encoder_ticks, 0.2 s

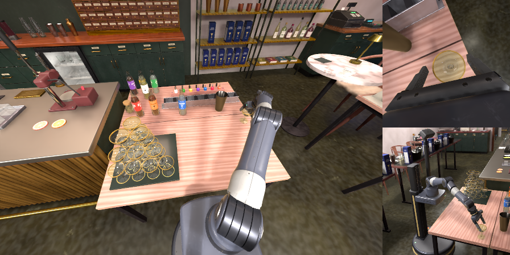R joints 34 79 23 19 51 -37, 739 -385 118, 53 -4 -85, -10 -100 -1, 99. Torso joints 545. Base. Head -7 48. Camera 20 142 777, 66 -8 -74, -12 -99 0
2433,2947,2308,2269,2629,1629,99,545,0,0,2048,1968,2594

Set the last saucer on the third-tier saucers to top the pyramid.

2434,2959,2308,2273,2618,1622,95,545,0,0,2048,1968,2594
